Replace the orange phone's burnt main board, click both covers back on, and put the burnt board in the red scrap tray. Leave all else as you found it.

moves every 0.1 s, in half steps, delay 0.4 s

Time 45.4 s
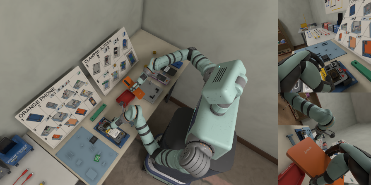C559 R512737405448584487454459421068t513499604i517580605m504581605e609715463 L476756351453582533557500582017t514481591i514440591m505463562e548758304

L472524505498498497500t500499500i500501500m500500501
L469532504498500497500t500497499i500503499m500500499
L478534503498500497500t500501500i500500501m500500501
L491530501498500497500t500498499i500503499m500500499
L497518499t500501501i500499501m500500501
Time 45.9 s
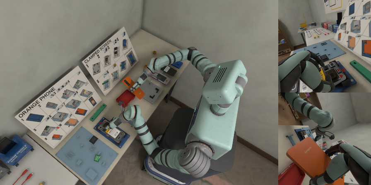C559 R512737405448584487454459421068t513499604i517580605m504581605e609715463 L473759352454583532557500582014t514479590i514442591m505463562e545757304

L501508497
L501502497
hold
hold
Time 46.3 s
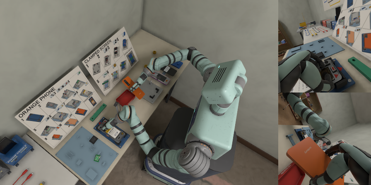C559 R512737405448584487454459421068t513499604i517580605m504581605e609715463 L468766353456585530557500582012t514478590i514443591m505463562e543756304

hold
Lt500495500i500505500
hold
Li501505500
